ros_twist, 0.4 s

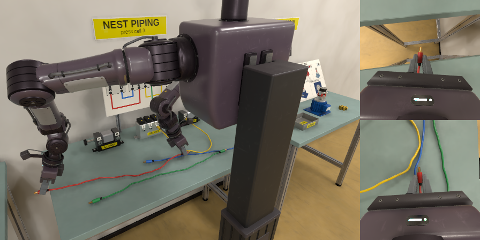R 331 -25 35, -2 -39 -92, -100 8 -1, 12. L 389 567 47, 9 41 -91, 98 -20 0, 12. Base. Camera -472 514 702, 75 -48 -46, -54 -84 1

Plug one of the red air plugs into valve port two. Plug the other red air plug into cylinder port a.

right_twist: {linear: {x: 0.083, y: 0.016, z: 0.110}, angular: {x: 0.07, y: -0.09, z: 0.69}}
right_gripper: {position: 0.000}
left_twist: {linear: {x: 0.057, y: -0.118, z: 0.087}, angular: {x: -0.08, y: -0.07, z: -0.54}}
left_gripper: {position: 0.000}
cmd_vel: {linear: {x: 0.000, y: 0.000}, angular: {z: 0.000}}
